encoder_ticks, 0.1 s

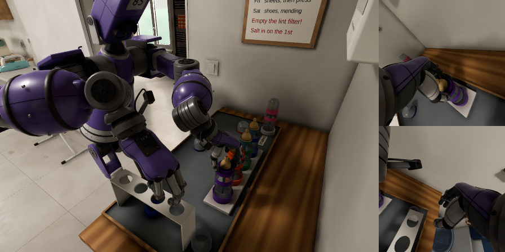R joints 127 68 -98 107 71 -72 52, 527 -317 1142, 1 0 -100, 99 -17 0, 42, tips 15 18 124, 24 75 125, 7 75 125, -10 40 66. L joints 107 -17 -92 44 56 -104 113, 569 -87 1047, 0 0 -100, -56 -83 -1, 44, tips 15 -18 124, 24 -76 125, 6 -78 125, -10 -40 59. Torso joints 487. Base. Camera 733 -527 1477, -47 71 -53, 84 54 -2
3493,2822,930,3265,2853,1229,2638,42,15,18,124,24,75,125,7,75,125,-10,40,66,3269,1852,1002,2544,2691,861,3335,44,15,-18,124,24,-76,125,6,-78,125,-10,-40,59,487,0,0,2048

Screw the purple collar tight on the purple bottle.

3493,2820,930,3261,2853,1230,2637,42,15,18,124,24,75,125,7,76,125,-10,40,66,3264,1954,996,2736,2667,935,3242,29,19,-57,110,22,-57,121,6,-57,119,-10,-41,57,487,0,0,2048
